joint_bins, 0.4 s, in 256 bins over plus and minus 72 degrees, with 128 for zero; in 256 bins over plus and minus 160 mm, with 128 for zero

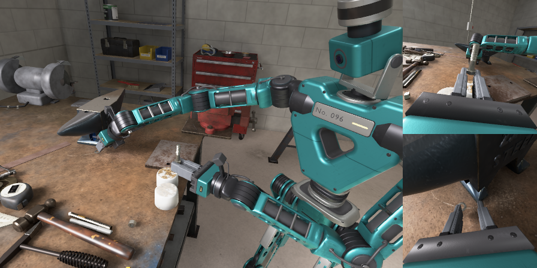R joints 65 52 -66 59 -149 76 82, 576 -590 28, 23 -66 -71, -94 -33 0, 35. L joints 26 -6 -48 90 -129 23 -34, 453 -232 114, 41 -91 3, -91 -42 -3, 17. Torso joints 197. Camera 737 263 518, -52 -72 -46, -83 56 6

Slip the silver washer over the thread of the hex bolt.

126 132 128 131 132 114 115 95 128 128 128 128 128 128 128 0 128
